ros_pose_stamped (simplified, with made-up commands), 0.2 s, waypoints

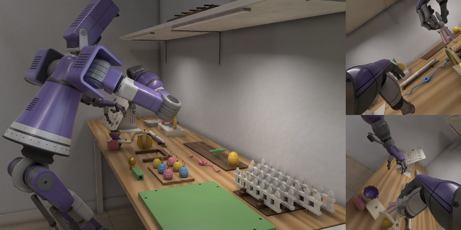R 389 -5 216, 4 0 -100, 56 83 2, 16, tips 15 32 124, 23 63 125, 6 63 125, -10 43 56. L 448 212 135, 34 -24 -91, -75 51 -42, 75, tips 15 -1 124, 24 -92 125, 7 -92 125, -10 -40 66. Base. Camera -693 -1308 476, 72 68 -17, 69 -73 0
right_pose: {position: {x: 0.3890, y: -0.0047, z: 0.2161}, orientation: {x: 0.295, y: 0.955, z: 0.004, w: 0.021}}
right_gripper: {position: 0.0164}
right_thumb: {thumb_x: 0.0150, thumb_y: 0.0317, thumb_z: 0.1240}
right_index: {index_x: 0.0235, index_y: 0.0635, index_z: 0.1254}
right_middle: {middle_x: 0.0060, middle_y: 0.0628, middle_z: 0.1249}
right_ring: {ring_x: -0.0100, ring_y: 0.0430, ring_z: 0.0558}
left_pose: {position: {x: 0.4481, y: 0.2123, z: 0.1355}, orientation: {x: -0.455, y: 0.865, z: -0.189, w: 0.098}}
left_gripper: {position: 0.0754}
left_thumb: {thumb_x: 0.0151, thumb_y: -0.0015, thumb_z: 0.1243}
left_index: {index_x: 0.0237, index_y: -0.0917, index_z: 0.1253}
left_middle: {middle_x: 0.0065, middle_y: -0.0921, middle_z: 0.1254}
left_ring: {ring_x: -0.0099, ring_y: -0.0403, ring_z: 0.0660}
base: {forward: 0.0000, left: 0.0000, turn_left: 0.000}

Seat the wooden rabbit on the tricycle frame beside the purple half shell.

right_pose: {position: {x: 0.3701, y: 0.0243, z: 0.1821}, orientation: {x: 0.253, y: 0.967, z: 0.005, w: 0.021}}
right_gripper: {position: 0.0015}
right_thumb: {thumb_x: 0.0161, thumb_y: 0.0439, thumb_z: 0.1201}
right_index: {index_x: 0.0221, index_y: 0.0555, index_z: 0.1231}
right_middle: {middle_x: 0.0055, middle_y: 0.0572, middle_z: 0.1223}
right_ring: {ring_x: -0.0100, ring_y: 0.0430, ring_z: 0.0557}
left_pose: {position: {x: 0.4480, y: 0.2121, z: 0.1356}, orientation: {x: -0.455, y: 0.865, z: -0.189, w: 0.098}}
left_gripper: {position: 0.0752}
left_index: {index_x: 0.0235, index_y: -0.0913, index_z: 0.1252}
left_middle: {middle_x: 0.0065, middle_y: -0.0923, middle_z: 0.1254}
left_ring: {ring_x: -0.0099, ring_y: -0.0403, ring_z: 0.0661}
base: {forward: 0.0001, left: 0.0001, turn_left: 0.000}
